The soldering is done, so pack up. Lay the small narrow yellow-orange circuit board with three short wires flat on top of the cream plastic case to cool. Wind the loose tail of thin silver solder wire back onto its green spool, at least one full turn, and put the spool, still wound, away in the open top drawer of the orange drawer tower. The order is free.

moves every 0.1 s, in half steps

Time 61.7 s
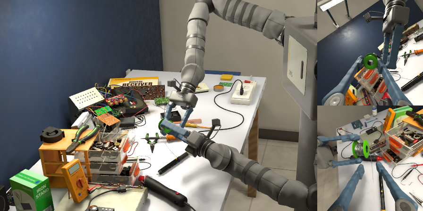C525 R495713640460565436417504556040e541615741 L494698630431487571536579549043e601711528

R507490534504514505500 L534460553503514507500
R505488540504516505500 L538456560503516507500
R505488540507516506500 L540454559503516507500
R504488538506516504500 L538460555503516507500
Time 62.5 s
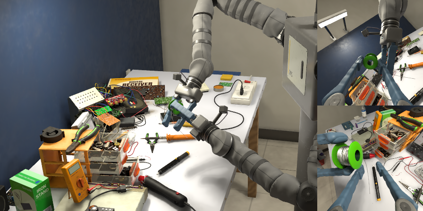C525 R497710649449566444425498566040e545609744 L503688644441481579537580547043e595710530

hold
hold
hold
hold
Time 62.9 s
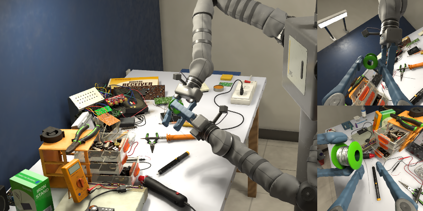C525 R497710649449566445425498567040e545609744 L503687644442481579537580547043e595710530

R500500500500500500460
R501500502500502500500 L500500500497500503500
R503496503 L500500500488496516500
R508490503 L500500500474492536500
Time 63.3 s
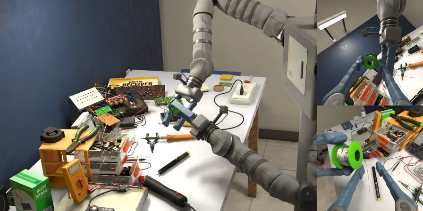C525 R497709649449566445426498567031e545609744 L503687644442481579533583544043e595710530

R512484503 L500500500457486556500
R516478506 L500500500444482575500
R518474507 L500500500432478592500
R521472508 L500500500424474604500
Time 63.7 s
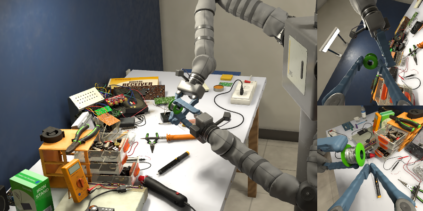C525 R499706650449566445426498567000e547606745 L503688644442481579491598517043e595710529

R524472509 L500500500420474610500
R525474511 L500500500419472613500
L500500500417472614500
L500500500417472614500
